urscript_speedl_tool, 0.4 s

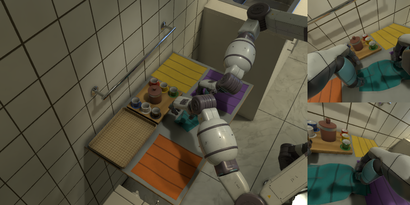R 233 1249 1021, -17 98 -7, -44 -1 90, 1, tips 23 50 151, 30 71 153, 6 73 153. L 126 1193 888, 10 99 14, 83 -1 -56, 54, tips 21 -21 153, 30 -96 155, 6 -96 154. Base. Camera 1278, -2 78 63, 100 2 0

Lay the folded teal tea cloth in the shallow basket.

speedl(in_tool([0.006, 0.004, -0.031, 0.05, -0.12, -0.44]), a=5) # right
rq_move(254) # right
set_thumb([0.000, 0.000, 0.000]) # right
set_index([-0.002, -0.003, -0.002]) # right
set_middle([0.000, 0.000, 0.000]) # right
speedl(in_tool([0.000, 0.000, 0.000, 0.00, 0.00, 0.00]), a=5) # left
rq_move(138) # left
set_thumb([0.000, 0.000, 0.000]) # left
set_index([0.000, 0.000, 0.000]) # left
set_middle([0.000, 0.000, 0.000]) # left
set_base([0.000, 0.000, 0.000])
